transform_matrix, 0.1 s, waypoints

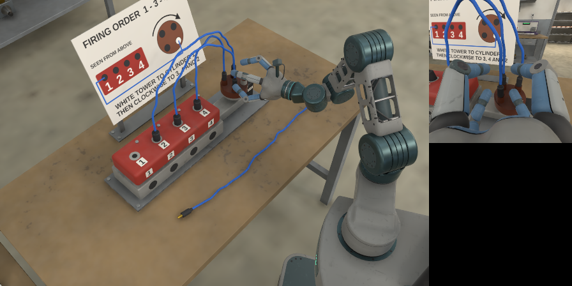R 519 -418 193, 96 -27 -12, -27 -66 -70, 63, tips 0 -41 158, 41 0 158, 0 41 158, -41 0 157. Base. Camera 274 655 1214, 19 -59 -78, -96 -28 -2
matrix: -0.114 -0.272 0.956 0.519 -0.702 -0.659 -0.271 -0.418 0.703 -0.702 -0.116 0.193; gripper: 0.063; thumb: 0.000 -0.041 0.158; index: 0.041 0.000 0.158; middle: 0.000 0.041 0.158; ring: -0.041 0.000 0.157
base: 0.000 0.000 0.000

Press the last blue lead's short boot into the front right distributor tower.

matrix: 0.033 -0.186 0.982 0.485 -0.601 -0.789 -0.129 -0.400 0.799 -0.586 -0.137 0.208; thumb: 0.000 -0.042 0.158
